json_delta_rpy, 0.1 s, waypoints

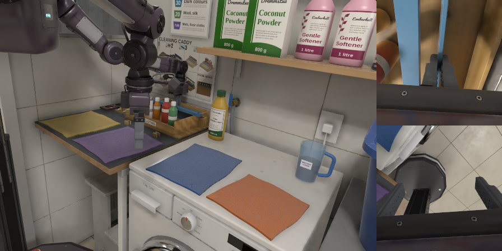R 384 -223 1045, 0 0 -100, 0 -100 0, 110. L 599 451 924, 0 0 -100, 77 64 0, 5. Base. Camera 367 -879 1321, 21 91 -35, 98 -19 8

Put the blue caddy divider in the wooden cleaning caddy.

{"right": {"position": {"x": 0.8, "y": 0.7, "z": -0.3}}, "left": {"position": {"x": -0.5, "y": -0.7, "z": -6.1}, "rotation": {"roll": 0.2, "pitch": -0.3, "yaw": 0.3}, "grip": 0.00}, "base": {"forward": 0.0, "left": -0.2, "turn_left": 0.0}}
